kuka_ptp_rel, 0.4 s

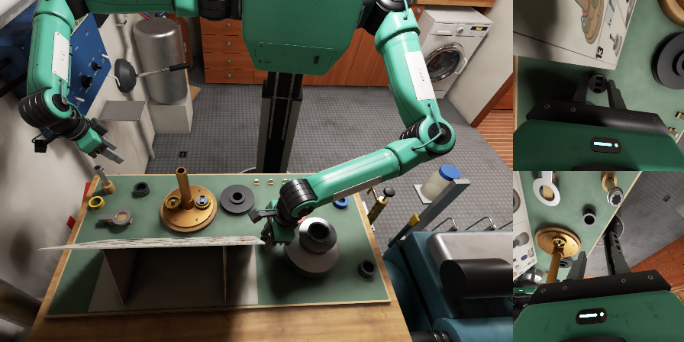R joints 92 79 -109 97 -69 84 -118, 457 -484 1095, -28 31 -91, -74 -67 0, 48. L joints 62 17 -86 81 -112 66 -14, 603 -34 950, 6 -27 -96, -98 -22 0, 35. Torso joints 835. Base. Camera 980 -78 1685, -65 0 -76, -7 100 6

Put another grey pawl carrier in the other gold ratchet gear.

R: PTP_REL {A1 -0.01, A2 -0.03, A3 -0.01, A4 -0.06, A5 0.02, A6 0.00, A7 -0.04}
L: PTP_REL {A1 -0.05, A2 1.77, A3 0.51, A4 8.17, A5 -6.09, A6 3.03, A7 19.86}
L: GRIP(27.2)
